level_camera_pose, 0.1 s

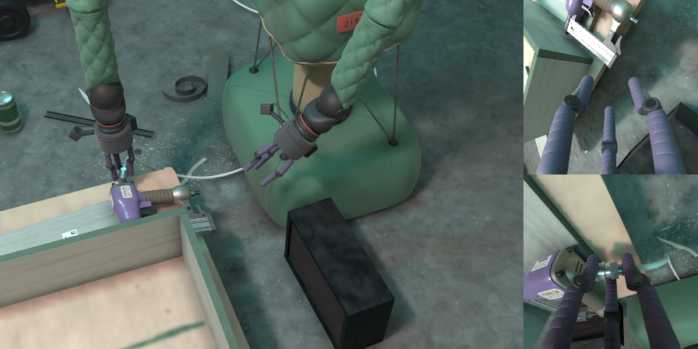R -300 1436 1271, 5 100 -7, -42 8 90, 32. L 26 1349 1200, -68 71 -19, 8 33 94, 48. Camera 1501, 2 75 66, 100 -3 0
R425859568505600493458508590032 L506837550432571481508533594048

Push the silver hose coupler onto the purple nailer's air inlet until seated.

R432852568519597488460519590001 L506833552422562487505527596048
